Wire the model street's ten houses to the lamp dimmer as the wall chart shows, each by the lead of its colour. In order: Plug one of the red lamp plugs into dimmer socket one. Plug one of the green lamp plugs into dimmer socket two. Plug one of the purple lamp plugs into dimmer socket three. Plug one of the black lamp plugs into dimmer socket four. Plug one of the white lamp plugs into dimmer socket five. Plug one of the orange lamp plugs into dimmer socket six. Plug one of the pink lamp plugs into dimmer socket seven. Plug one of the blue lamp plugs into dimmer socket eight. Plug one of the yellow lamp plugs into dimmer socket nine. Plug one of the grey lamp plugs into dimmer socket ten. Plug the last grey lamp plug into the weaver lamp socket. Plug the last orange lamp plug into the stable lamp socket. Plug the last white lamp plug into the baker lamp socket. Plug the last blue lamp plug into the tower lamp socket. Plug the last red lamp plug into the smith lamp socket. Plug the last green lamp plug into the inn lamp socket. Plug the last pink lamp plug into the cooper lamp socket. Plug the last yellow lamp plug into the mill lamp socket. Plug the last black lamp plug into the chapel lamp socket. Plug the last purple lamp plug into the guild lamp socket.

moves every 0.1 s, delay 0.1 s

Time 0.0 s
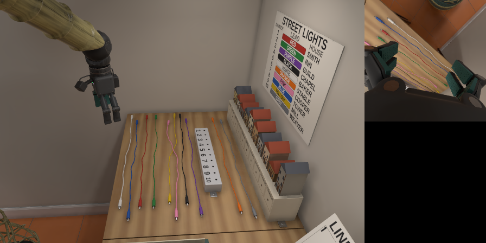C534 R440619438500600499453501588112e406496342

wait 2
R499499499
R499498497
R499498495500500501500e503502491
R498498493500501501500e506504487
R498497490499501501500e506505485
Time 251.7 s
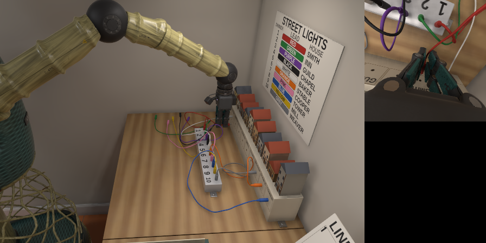C534 R547659488503600500492500600010e450545442

R505500502501500500500
R505500502
R505500502
R505500502
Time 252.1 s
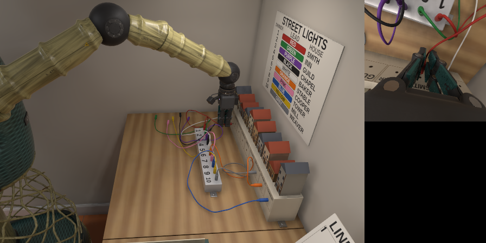C534 R549660488503600501492499600010e451547442

R506499501
R506499500
R505500500
R507499501
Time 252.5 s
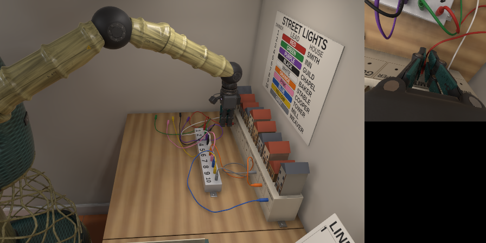C534 R551660489502600501492500600010e452550442

R509498500
R509499500
R509499500
R507499500500500498500
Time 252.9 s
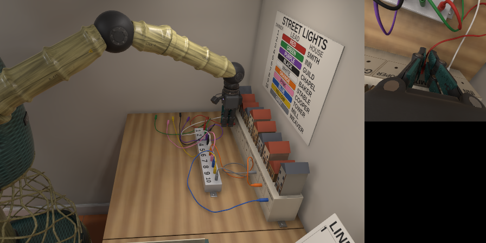C534 R553660489501600501492499600010e454552442

hold
hold
R503499500
R500500500500500498510
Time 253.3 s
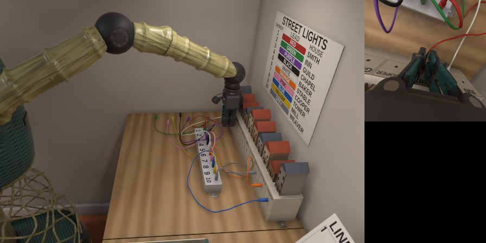C534 R553660489501600501492500600010e454552442

hold
hold
hold
R499499500
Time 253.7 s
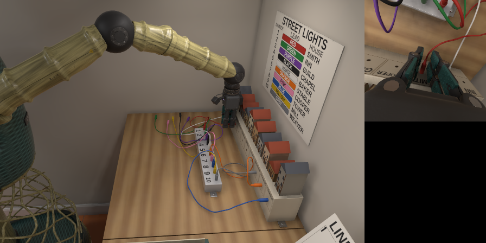C534 R554660489503600501492500600020e453551442

R498494500
R496486500
R492472500
R487461500500498500500
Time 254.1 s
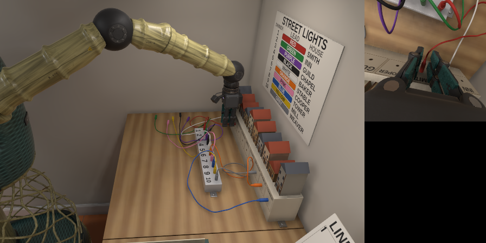C534 R552656489503600501492500600020e451546442

R481452503500494500500
R473450507500489500540
R459462514500480500500
R446478520500473500500
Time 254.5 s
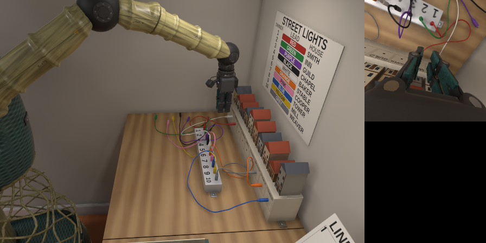C534 R543636491504600501480500598032e440529439

R437490525500468501500
R433496527499466501500
R432500527499466500500
R433500527500467500500
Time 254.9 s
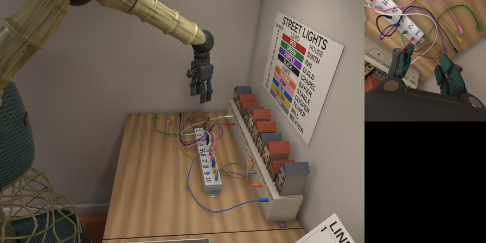C534 R516632502503600502437500578060e427514438

R433500527500466501500
R434503526500466501500
R442515523500470501500
R452530520500474501500
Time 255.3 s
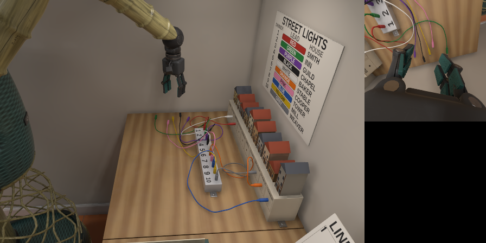C534 R488634513502600503407501538060e420508437

R464550515500478501500
R474562511500481501500
R482562508501486501500
R487555506501490500500
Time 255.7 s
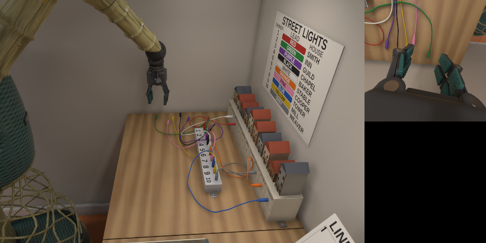C534 R473656519500600502400500507060e426517445

R492539503
R496523502500498500500
R499510501
hold
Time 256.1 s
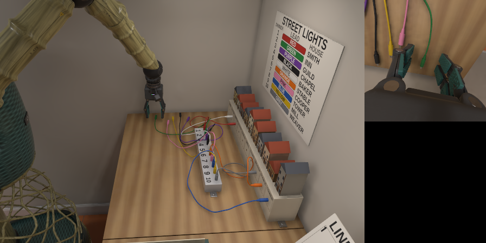C534 R470670521500600503400500500060e429523449

hold
hold
hold
R500500500500500500460
R500502500500500500460
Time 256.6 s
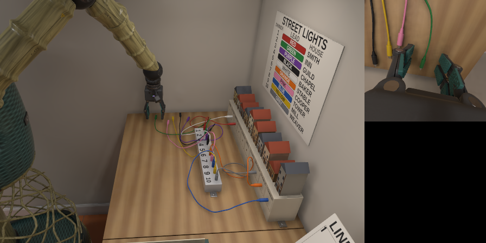C534 R470671520500600503400500500059e429523449

R501505500500500500460
R501506500500500500473
R500505500
R500505500
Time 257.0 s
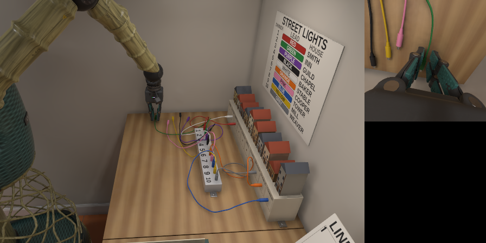C534 R471673521500600503400500500017e430525450

R500505500
R500506500
R500506500
R499506500
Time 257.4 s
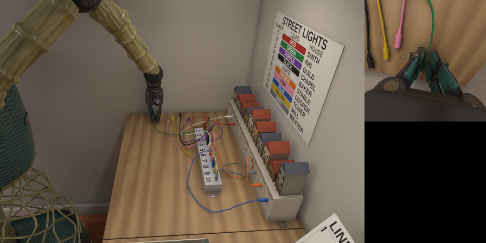C534 R471676521500600503400500500017e430526451

R499505500
R500500500
hold
hold
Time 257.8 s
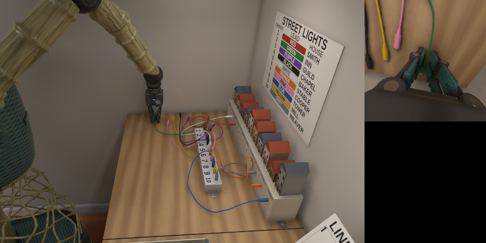C534 R471676521500600503400500500017e430526451

hold
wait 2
R499500500
R499500500500501500483
hold
